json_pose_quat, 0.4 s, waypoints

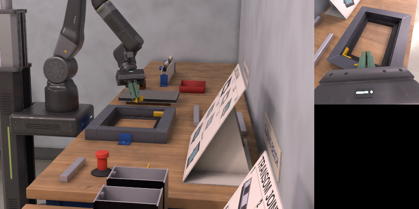R 408 -139 92, 33 -65 -69, -90 -44 0, 4. Base. Camera 731 -1943 495, -13 96 -23, 99 13 1
{"arm": {"position": [0.408, -0.139, 0.092], "rotation": [0.207, 0.779, -0.485, 0.338], "gripper": 0.004}, "base": [0.000, 0.000, 0.000]}

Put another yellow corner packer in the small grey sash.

{"arm": {"position": [0.365, -0.146, 0.079], "rotation": [0.236, 0.706, -0.607, 0.277], "gripper": 0.000}}
